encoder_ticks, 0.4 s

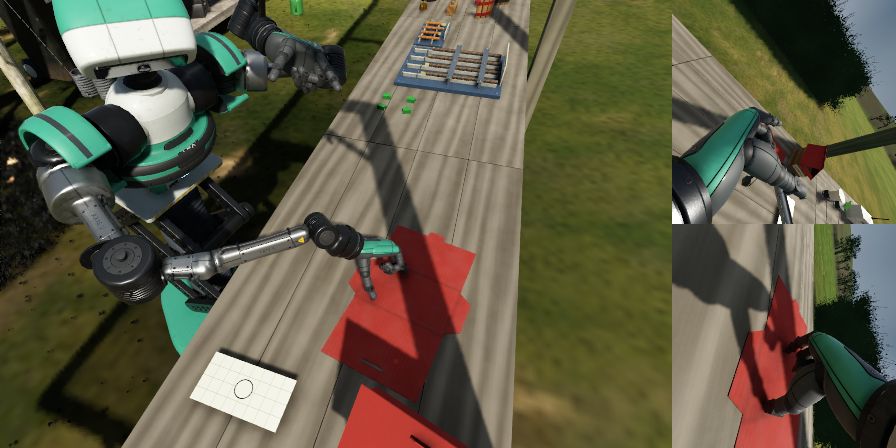R joints 89 24 -85 78 58 -43 -19, 681 -2 835, 51 -18 -84, 33 94 0, 57, tips 14 -2 124, 15 97 125, 6 43 74, -10 40 66, -21 39 60. L joints 89 44 -35 140 49 -98 153, 459 68 1216, 60 -78 -17, -73 -62 29, 72, tips 15 12 123, 16 -105 124, 6 -44 74, -10 -41 66, -22 -39 60. Torso joints 178. Base. Camera 840 -454 1537, -36 57 -74, 86 51 -3
3057,2325,1087,2934,2714,1560,1827,57,14,-2,124,15,97,125,6,43,74,-10,40,66,-21,39,60,3059,2550,1650,3645,2606,934,3789,72,15,12,123,16,-105,124,6,-44,74,-10,-41,66,-22,-39,60,178,0,0,2048

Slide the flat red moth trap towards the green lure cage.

3026,2414,1088,3158,2597,1486,1983,56,18,-3,125,17,95,126,6,44,75,-10,40,66,-21,39,60,3060,2550,1649,3644,2606,933,3789,72,15,12,123,16,-106,124,7,-43,75,-10,-40,66,-21,-40,59,178,0,0,2048
